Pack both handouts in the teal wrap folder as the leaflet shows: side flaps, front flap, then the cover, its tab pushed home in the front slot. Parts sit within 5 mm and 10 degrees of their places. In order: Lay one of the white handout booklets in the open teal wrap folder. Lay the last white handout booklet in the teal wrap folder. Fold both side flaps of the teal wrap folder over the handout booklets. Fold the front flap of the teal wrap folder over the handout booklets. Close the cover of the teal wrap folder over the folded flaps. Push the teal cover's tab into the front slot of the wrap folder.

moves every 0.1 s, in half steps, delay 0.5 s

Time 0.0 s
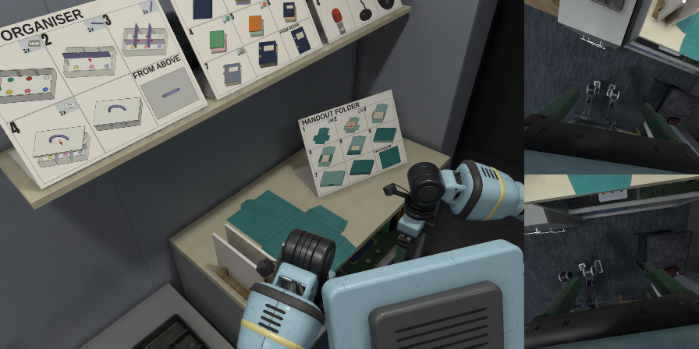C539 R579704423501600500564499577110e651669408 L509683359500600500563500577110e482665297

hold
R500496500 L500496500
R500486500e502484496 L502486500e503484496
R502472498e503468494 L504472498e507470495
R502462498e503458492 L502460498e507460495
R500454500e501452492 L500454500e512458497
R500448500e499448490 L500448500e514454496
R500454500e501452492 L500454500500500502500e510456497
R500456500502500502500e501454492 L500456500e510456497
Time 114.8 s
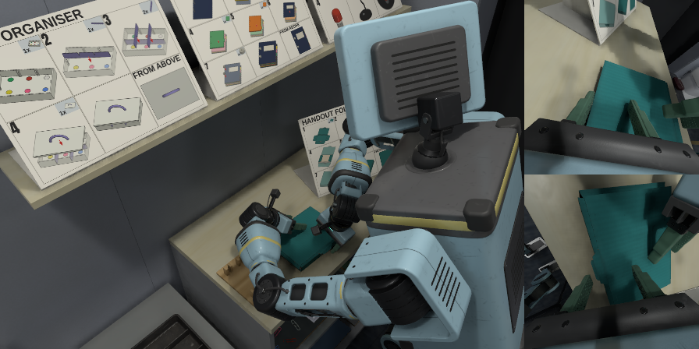C539 R532754475476593528439463570070e567687533 L512755499563562546566487426060e494716399

R497502508
R496504515
R494504515
R493504509
R493500507507500505500
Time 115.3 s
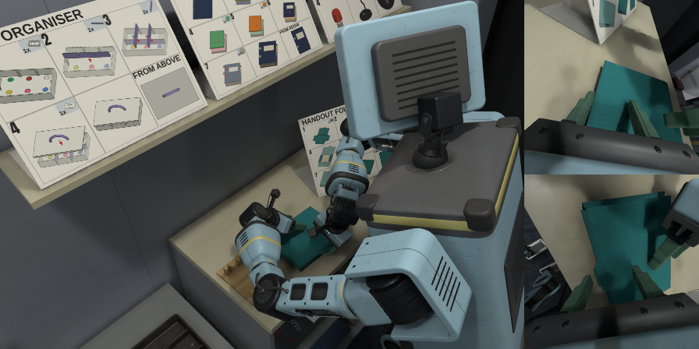C539 R530754474476593528440463570070e564688531 L512755499563562546566487426060e494716399

R495496505511500511500
R496492502516500514500
R498492502518500516500
R500492500520500518500
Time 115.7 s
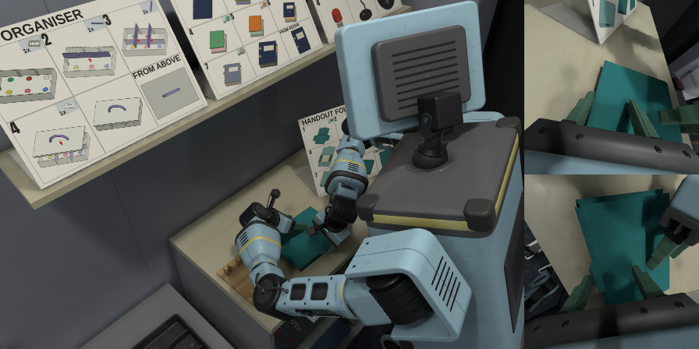C539 R529755476476593528439463570071e566687532 L512755499563562546566487426060e494716399

R500490500522500519500e472504467
R500490500522500519500e472504465
R500492500520500518500e476506469
R500496500514500512500 L502518496
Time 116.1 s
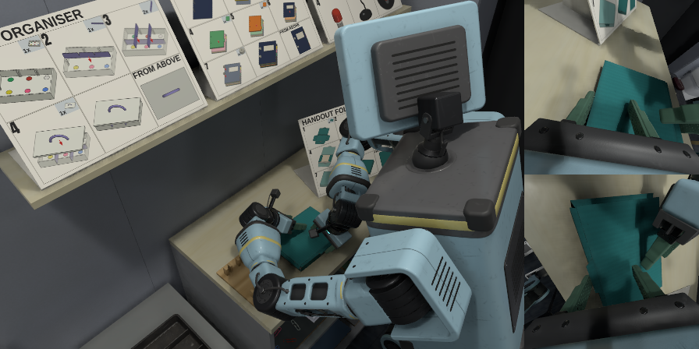C539 R529754477469588536443452566071e564688530 L512755499563562546566487426060e494716399

hold
R503504496493500493500
R509510493482500484500
R517512504480500480500
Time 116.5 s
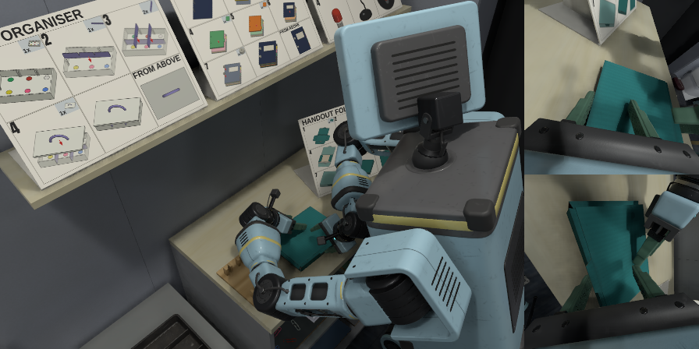C539 R529752476457575550451434557071e558689524 L512755500563562546566487426060e494716399

R522510519480500482500
R525508525480500484500
R525508527482500484500
R523508527482500482500
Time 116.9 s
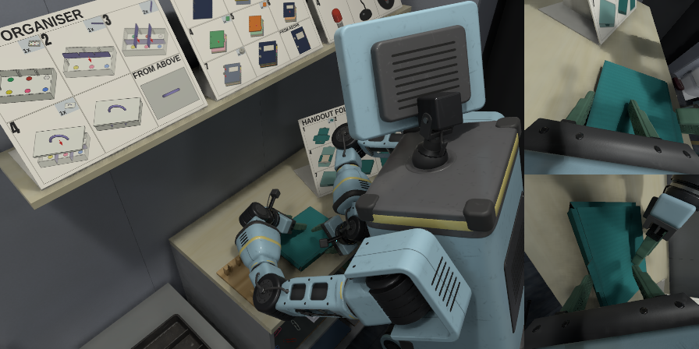C539 R530752476457575550451434557070e557690521 L512755500563562546566487426060e494716399

R521506526482500484500
R514502514489500491500
hold
hold
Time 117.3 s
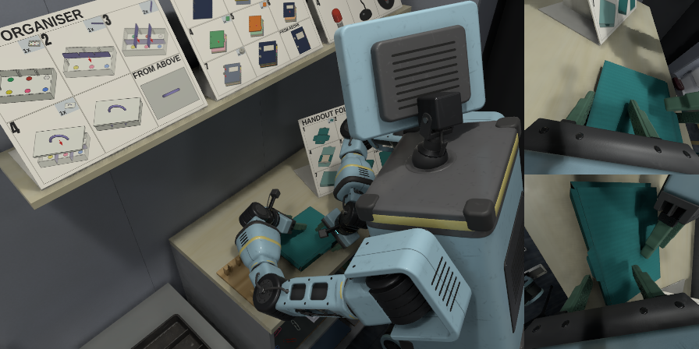C539 R535754479467587537443450566070e565688531 L512755500563562546566487426060e494716399

hold
hold
hold
hold
